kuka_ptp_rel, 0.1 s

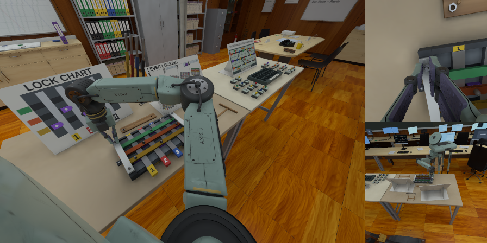R joints -19 109 -89 98 -71 88 59, 405 479 70, 0 0 -100, 84 -54 0, 11. Torso joints 619. Base. Camera 231 37 514, 65 32 -68, 44 -90 0

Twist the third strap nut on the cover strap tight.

PTP_REL {A1 0.06, A2 -0.60, A3 0.49, A4 0.02, A5 -0.51, A6 0.43, A7 13.43}
GRIP(0.0)
